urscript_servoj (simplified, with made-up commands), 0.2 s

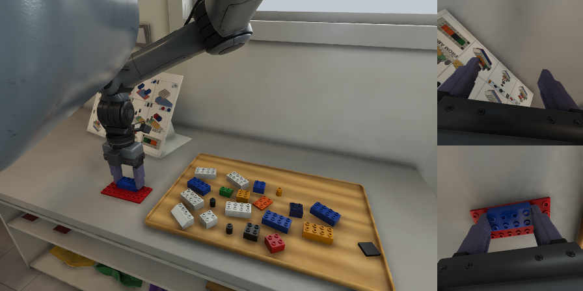R joints 73 8 -110 81 -65 -13 8, 425 -11 28, 1 0 -100, -41 -91 -1, 62. L joints 43 -10 -3 66 -16 -110 24, 632 114 209, 0 0 -100, 0 100 0, 94. Torso joints 682. Base. Camera -158 -197 451, 87 -10 -47, -11 -99 2
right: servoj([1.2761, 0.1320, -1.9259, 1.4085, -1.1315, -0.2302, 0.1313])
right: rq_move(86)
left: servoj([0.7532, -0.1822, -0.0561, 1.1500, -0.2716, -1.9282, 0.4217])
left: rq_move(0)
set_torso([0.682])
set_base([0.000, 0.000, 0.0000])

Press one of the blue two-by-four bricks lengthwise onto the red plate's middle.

right: servoj([1.2784, 0.1326, -1.9247, 1.4024, -1.1344, -0.2180, 0.1169])
right: rq_move(45)
left: servoj([0.7542, -0.1831, -0.0555, 1.1519, -0.2715, -1.9311, 0.4214])
set_base([0.000, 0.000, -0.0001])
